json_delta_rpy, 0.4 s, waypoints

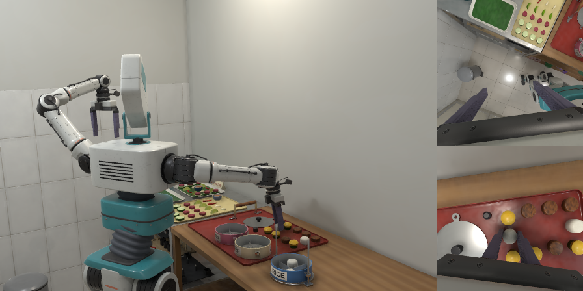R 567 -400 850, 10 -12 -99, -75 -67 1, 38. L 299 395 1285, 0 0 -100, 0 -100 0, 128. Base. Camera -1226 -1109 1568, 86 49 -17, 49 -87 -3

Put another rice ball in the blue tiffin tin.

{"right": {"position": {"x": -40.6, "y": -26.3, "z": 50.3}, "rotation": {"roll": 0.1, "pitch": -0.3, "yaw": -2.8}, "grip": 0.29}, "left": {"position": {"x": -0.1, "y": 0.1, "z": 0.0}}}
